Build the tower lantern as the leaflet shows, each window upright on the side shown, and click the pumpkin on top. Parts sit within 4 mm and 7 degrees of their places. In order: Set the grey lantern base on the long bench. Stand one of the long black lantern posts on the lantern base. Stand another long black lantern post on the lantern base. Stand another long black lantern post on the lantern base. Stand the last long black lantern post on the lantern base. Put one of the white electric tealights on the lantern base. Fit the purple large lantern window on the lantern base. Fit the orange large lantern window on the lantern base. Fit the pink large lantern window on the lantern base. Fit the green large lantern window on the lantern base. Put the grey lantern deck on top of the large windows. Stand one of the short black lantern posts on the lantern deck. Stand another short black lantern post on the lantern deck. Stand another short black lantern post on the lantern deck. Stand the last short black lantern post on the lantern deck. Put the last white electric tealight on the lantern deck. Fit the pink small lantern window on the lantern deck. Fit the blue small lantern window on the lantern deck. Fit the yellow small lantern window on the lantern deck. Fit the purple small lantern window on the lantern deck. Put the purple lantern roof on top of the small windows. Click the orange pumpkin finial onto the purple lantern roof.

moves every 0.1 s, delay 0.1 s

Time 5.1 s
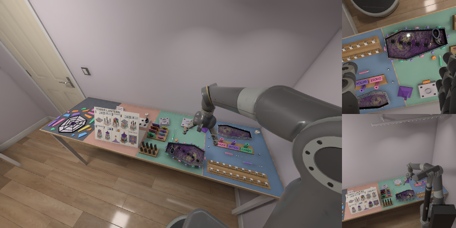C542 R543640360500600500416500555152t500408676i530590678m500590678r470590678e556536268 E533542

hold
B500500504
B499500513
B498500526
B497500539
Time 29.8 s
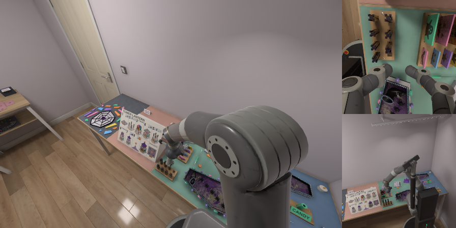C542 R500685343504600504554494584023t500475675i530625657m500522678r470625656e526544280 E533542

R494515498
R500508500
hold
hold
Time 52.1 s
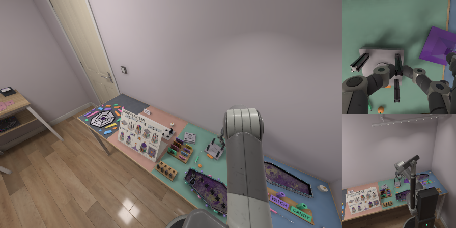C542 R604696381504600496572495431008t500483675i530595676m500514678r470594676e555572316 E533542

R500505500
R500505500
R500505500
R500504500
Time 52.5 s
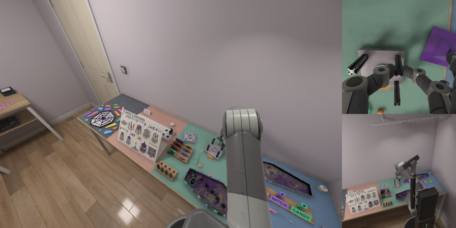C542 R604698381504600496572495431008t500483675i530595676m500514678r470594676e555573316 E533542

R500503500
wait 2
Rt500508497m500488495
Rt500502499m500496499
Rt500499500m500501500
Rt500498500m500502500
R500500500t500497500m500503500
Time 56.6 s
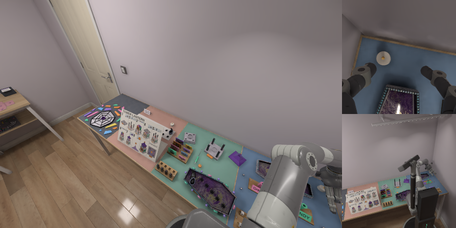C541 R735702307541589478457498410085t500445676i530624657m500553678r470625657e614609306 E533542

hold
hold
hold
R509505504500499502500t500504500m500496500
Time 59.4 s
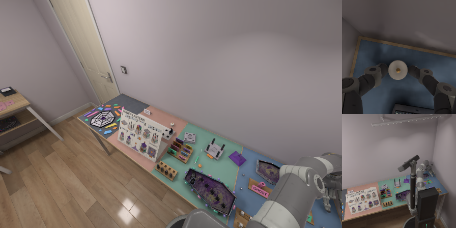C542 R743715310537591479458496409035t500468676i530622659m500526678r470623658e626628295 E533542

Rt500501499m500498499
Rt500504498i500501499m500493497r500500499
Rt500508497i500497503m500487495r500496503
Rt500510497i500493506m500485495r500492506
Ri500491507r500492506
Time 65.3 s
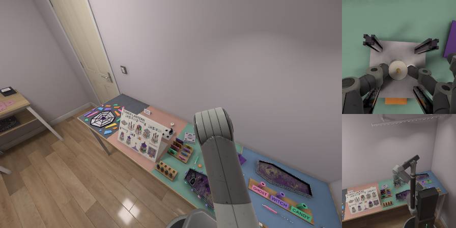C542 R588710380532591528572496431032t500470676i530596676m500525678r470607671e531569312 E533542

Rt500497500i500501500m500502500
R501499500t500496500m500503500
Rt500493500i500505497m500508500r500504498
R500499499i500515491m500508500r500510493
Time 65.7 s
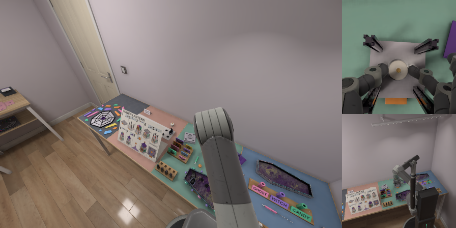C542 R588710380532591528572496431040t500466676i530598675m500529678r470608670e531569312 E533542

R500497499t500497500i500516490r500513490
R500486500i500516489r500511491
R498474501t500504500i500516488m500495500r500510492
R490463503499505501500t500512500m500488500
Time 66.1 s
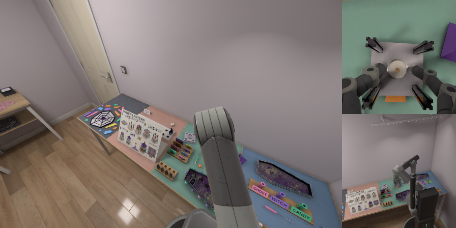C542 R588704380532591528573496431048t500463676i530617663m500534678r470621660e529566308 E533542

R479459505497512503500m500488500e465494483
R464465510495520505500t500512500m500488500e460505489
R454475513494527506500t500510500i500501499m500495500e459518497
R446482515494532507500t500505500m500495500e465526504
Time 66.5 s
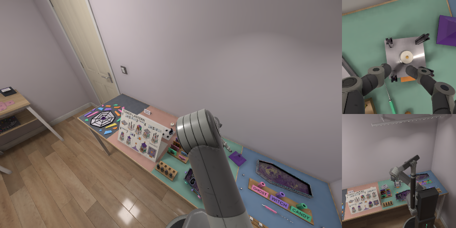C541 R574689383531594513551496414021t500476676i530624657m500521678r470625657e513567303 E533542

R440488516494535509500t500501500m500499500
R438492516496536510500t500502499i500499501m500494498r500499501
R438496516497537511500t500501500i500500499m500499500r500499500
R437500516499537512500t500504499i500498502m500494498r500499501
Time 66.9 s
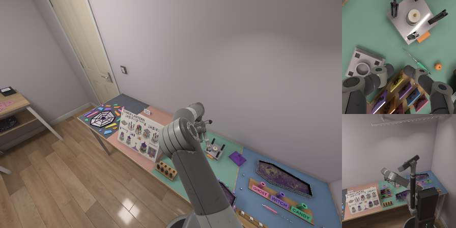C542 R547684389518598494499494400015t500479675i530624658m500517677r470624658e505578307 E533542

R437503515501537512500t500507498i500494505m500490497r500495504
R443509513502533511500t500500501i500498502m500501501r500500501
R452515510502529509500t500499501i500502498r500501499e486522503
R468520507502520507500m500506502e482526502
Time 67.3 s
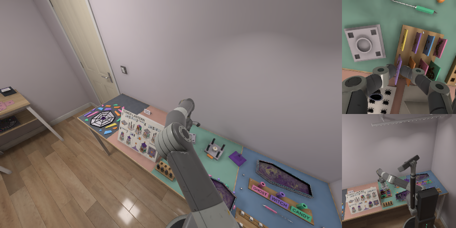C542 R522688395499600491451492413010t500481675i530621660m500515677r470622659e500588310 E533542

R484521504502508504500e484525502
R496515501501502502500e491516501
R500507499
hold
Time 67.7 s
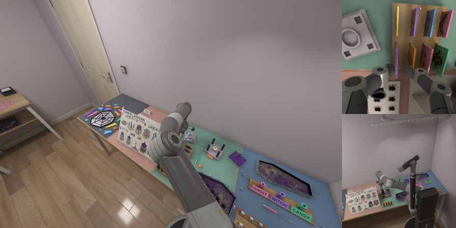C542 R518694396495600493445491417013t500480676i530625657m500517678r470624657e495595310 E533542

R500500500500500500500
hold
R501501500
R501506500
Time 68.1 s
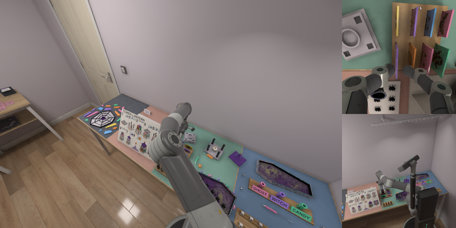C542 R518694396495600493445491417013t500480676i530625657m500517678r470624657e495595310 E533542

R500513502500499500500t500502500m500499500
R499516502t500505500m500495500
R499515501
R500510500t500505500m500495500
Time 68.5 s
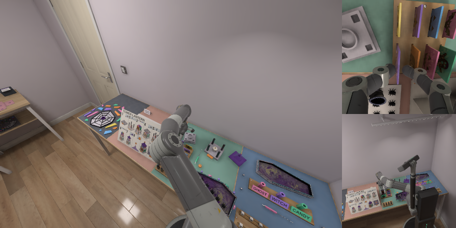C542 R517700397495600492445491417007t500484676i530625657m500514678r470624657e495599312 E533542

R500505500t500505500m500495500
R500502500t500505500m500495500
R500501500t500502500m500498500
Rt500503498i500498502m500494497r500499501
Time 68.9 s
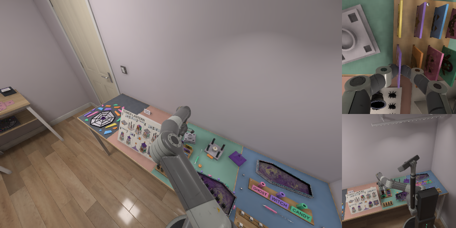C542 R517702397495600493445491417001t500487676i530625657m500511679r470624657e495599312 E533542

R500500500t500507497i500493506m500488494r500494505
R500491499t500510495m500482491r500493506
R500479499500499500500i500492506r500492506
R508468499500491500500t500511495i500492506r500492506
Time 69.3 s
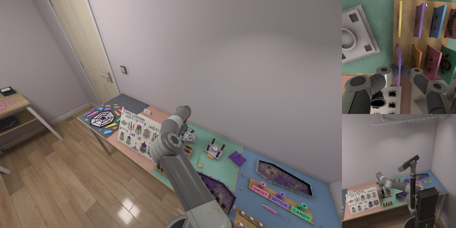C542 R517697396495600493446491416000t500488675i530618662m500510677r470618663e495597311 E533542

R520462498500480500500i500492506r500492506
R531464497500468500500i500492505r500492505
R538471496499459500500i500492505r500492505
R541479495499456500500i500492505r500492505
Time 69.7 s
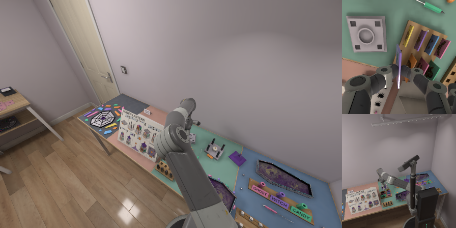C541 R530682395499600492489492401000t500488675i530608669m500510677r470608669e504584311 E533542

R542484496500455500500i500492505r500492505
R542487495500455500500i500492505r500492505
R542489495499455499500i500493504r500494503
R542491495499455499500
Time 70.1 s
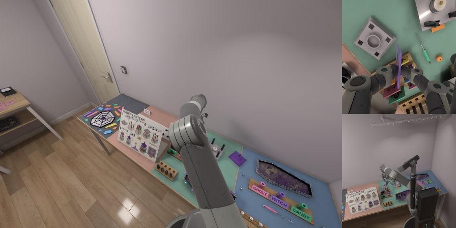C541 R548677393505600493555491417000t500488675i530600675m500510677r470599675e516574310 E533542

R541492495500454500500
R542492494500454500500r500497501
R542493494500455500500
R542495495500455500500
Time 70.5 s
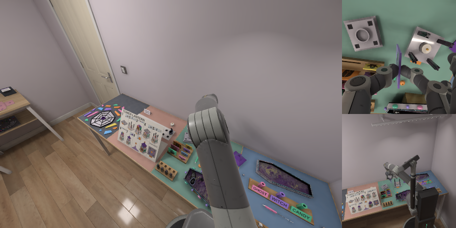C542 R567673391508600498596492473000t500488675i530598676m500510677r470596676e529565308 E533542

R542496495500455500500
R542497495500455500500
R542500494500455500500e533491495
R538504495500460500500
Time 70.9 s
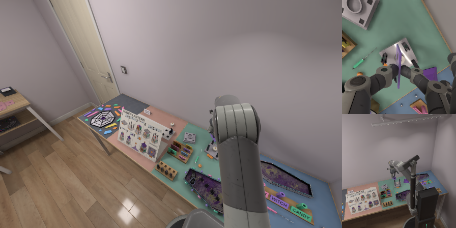C542 R586672389508600504590491542000t500488675i530597676m500510677r470595676e545560306 E533542

R531508496500466500500
R521513497500477500500
R511516498500489500500
R503513499500496500500
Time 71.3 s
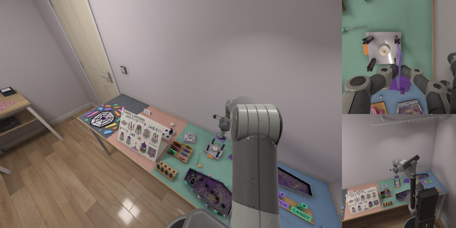C541 R596678388506600506569492572000t500488675i530597676m500510677r470595676e554561307 E533542

R500505500
hold
hold
hold
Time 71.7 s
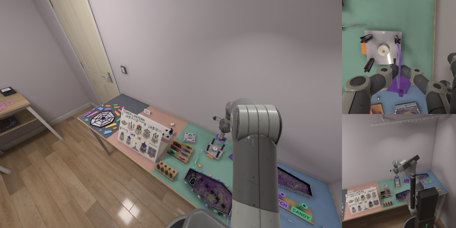C542 R596679388506600506569492572000t500488675i530597676m500510677r470595676e555561307 E533542

R500501500501500500500
R500502500
R501503500501500500500
R500505500
R500505499
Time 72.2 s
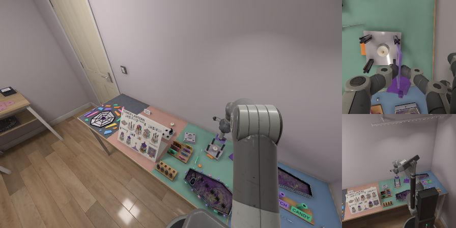C542 R596680388506600507569491572000t500488675i530597676m500510677r470595676e555561307 E533542

R500505499
R500504500
hold
hold
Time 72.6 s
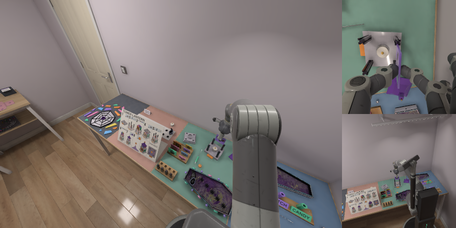C542 R596682388506600507569491572000t500488675i530597676m500510677r470595676e555562307 E533542

hold
R501510499
R501521499
R500527500
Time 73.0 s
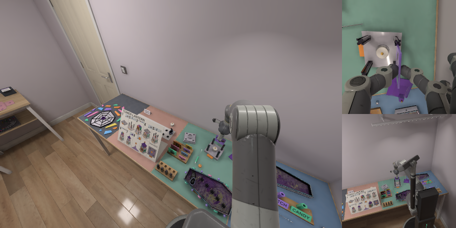C541 R596687388506600507569491572000t500488675i530597676m500510677r470595676e556564309 E533542

R500527500t500508497m500487495
R500524500t500503499m500496498
R499519500t500499500m500501500
R499511500t500498500m500502500
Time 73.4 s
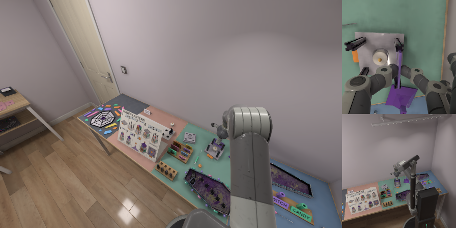C542 R596698388506600507569491572000t500488676i530597676m500511678r470595676e557569313 E533542

Rt500496500m500503500
R501500499t500495500m500504500
Rt500495500i500513492m500505500r500514492
Rt500496500i500516490r500520489
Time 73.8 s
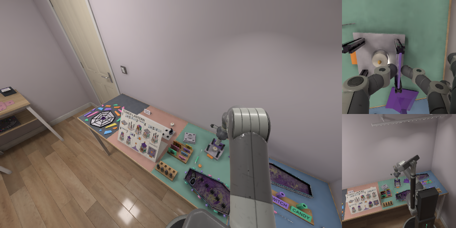C542 R596699388506600507569491572009t500483676i530599675m500515678r470597675e557569313 E533542

Ri500516490r500522486
R500493500i500516489r500517488
R500483500i500512491r500510492
R495476500500495499500i500509493r500507494
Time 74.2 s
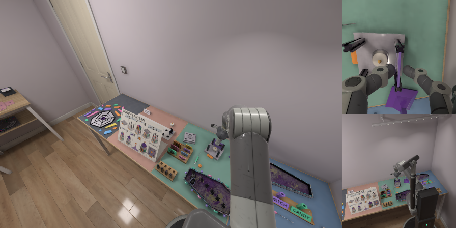C542 R596695388506600507569491572013t500481676i530621661m500517678r470621660e556567312 E533542

R487475500500485500500i500504496
R476480500500474501500i500503497
R468485500500463501500
R463489500500456501500i500504496
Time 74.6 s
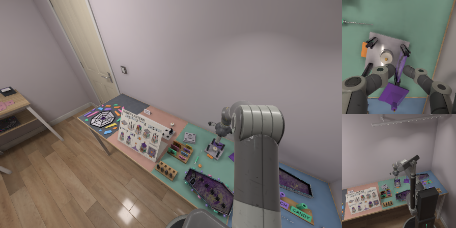C542 R586686388502600510536490593013t500481676i530621660m500518678r470624657e557560306 E533542

R460492501500454502500
R460495501500454502500
R461496501499454502500i500503497e503499499
R460497501499454501500
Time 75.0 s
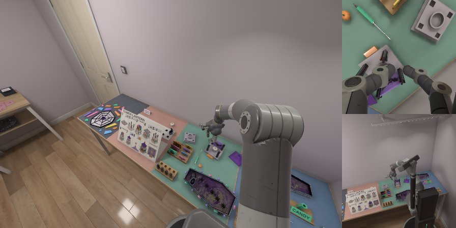C541 R568683388493599508466491594013t500481676i530621660m500518678r470624657e559558303 E533542

R459499501499454501500
R460500501499454502500
R461500502498454502500i500503497
R460500501498454501500
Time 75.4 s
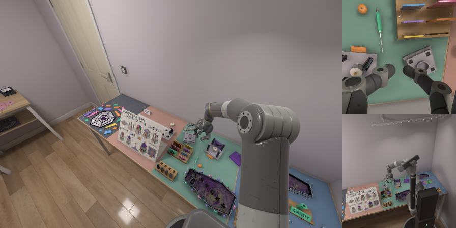C541 R550683389489599499413491548013t500481676i530620661m500518678r470624657e560561306 E533542

R458501501499454500500
R459501501499454500500i500503497
R459503501498454500500
R459505501498454500500i500503497
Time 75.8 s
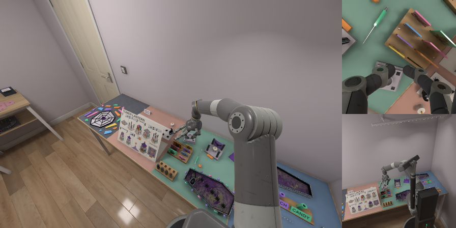C541 R532684389493599490403491479013t500481676i530619662m500518678r470624657e556567312 E533542

R458507501499454500500i500503497
R462509501499458500500i500503497
R467513500499464499500i500503497
R476517500500474499500
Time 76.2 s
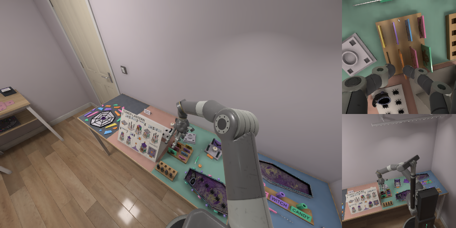C542 R515688389502599486435491424013t500481676i530616664m500518678r470624657e548574317 E533542

R488519500500486500500i500505496
R497514500500495500500
R500507500
Ri500505496
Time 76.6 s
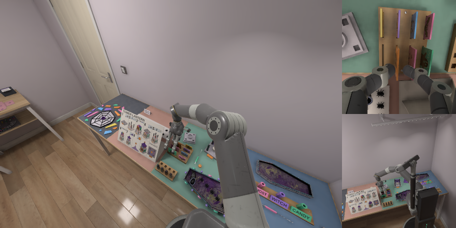C542 R512694389504599486446491416013t500481676i530620661m500518678r470624657e546578320 E533542

Ri500505496
hold
hold
R500507499
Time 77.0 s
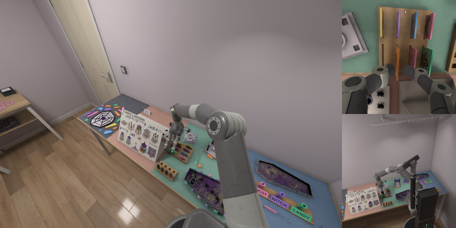C542 R512694389504599486446491417013t500481676i530624657m500518678r470624657e546578320 E533542

R500515499501500501500t500503500m500496500
R500518500t500504500m500495500
R500514500t500504500m500495500
R500509500t500504500m500495500
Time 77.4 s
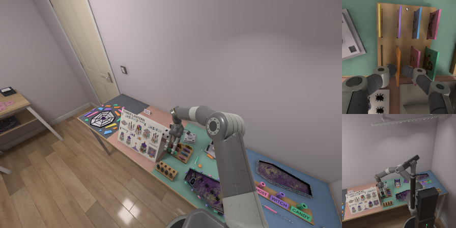C542 R512701389503599487446491417007t500484676i530625657m500514678r470624657e546581321 E533542

R500504500t500504500m500495500
Rt500504500m500495500
R500501499t500499500m500499499
Rt500503499i500498502m500493497r500498502
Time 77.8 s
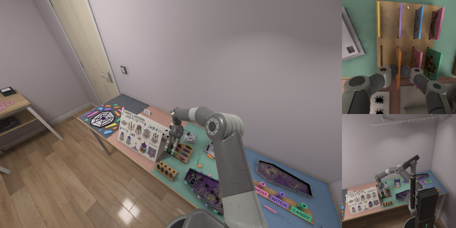C542 R512702389503599487446491417001t500486676i530625657m500511679r470624657e546582322 E533542

R500498500t500507497i500494505m500487494r500493506
R500487500t500511495i500493506m500483492
R502476499i500493506r500492506
R513468497500501500500t500511495i500492506r500492506
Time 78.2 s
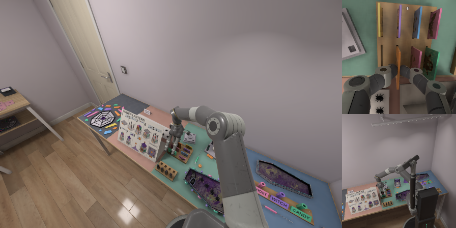C542 R512697388503599487446491417000t500487675i530619662m500509677r470618663e547578320 E533542

R527465494500502500500i500492506m500484493r500492506
R543470491500503500500i500492506r500492505
R553477488499504500500i500492505r500492505e523476480
R558483487499505500500i500493504r500492505
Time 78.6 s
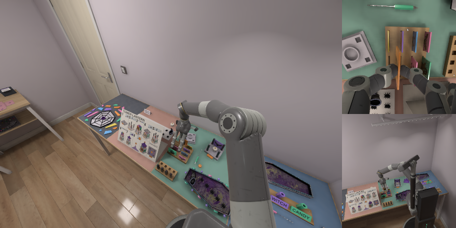C541 R529684385503599488442491419000t500487675i530610669m500509677r470608669e555567312 E533542

R560487487499505500500i500497502r500492505
R561488486499504500500i500495503r500492505
R561488486500504499500
R559488487500505499500i500497501
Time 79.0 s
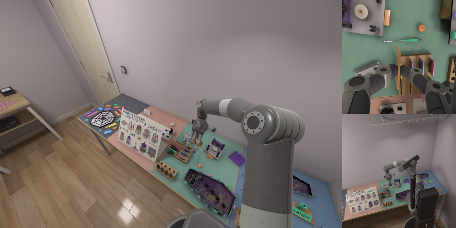C542 R556678379502599488437492423000t500487675i530603673m500509677r470599675e567559303 E533542

R557490487499505500500i500498501r500499500
R551495488499504500500
R542501490499503500500i500496502
R525508495i500497501r500498501
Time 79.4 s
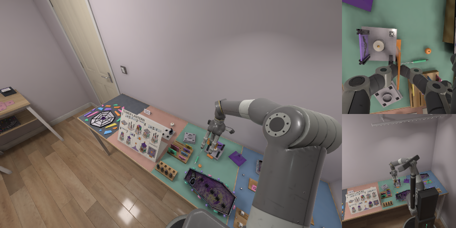C541 R579676374500599487432491427000t500487675i530601674m500509677r470598675e576557298 E533542

R511512498500501499500
R503509500i500498501r500497501
Ri500497501
hold
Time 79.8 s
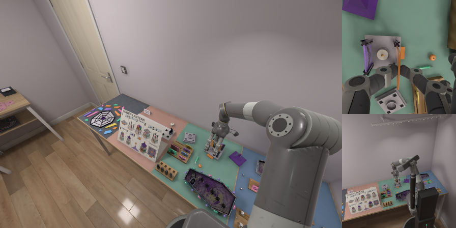C542 R582679373501599487431491428000t500487675i530598675m500509677r470595676e577559299 E533542

hold
R500500500
R499501499
R499503499500500501500
R499504500
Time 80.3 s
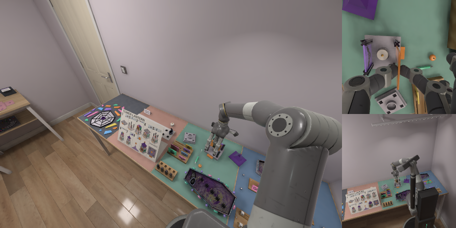C542 R581680373501599487431491428000t500487675i530595676m500509677r470595676e577559299 E533542

R500505500
R500505500
R500505499
R500504500
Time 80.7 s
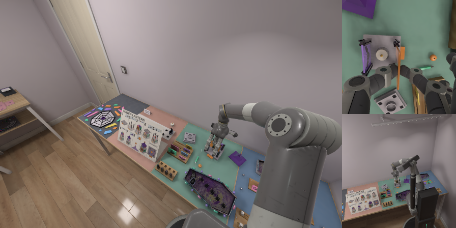C542 R581682373500599487431491428000t500487675i530595676m500509677r470595676e578560299 E533542

hold
R500500500
hold
hold
R500508500
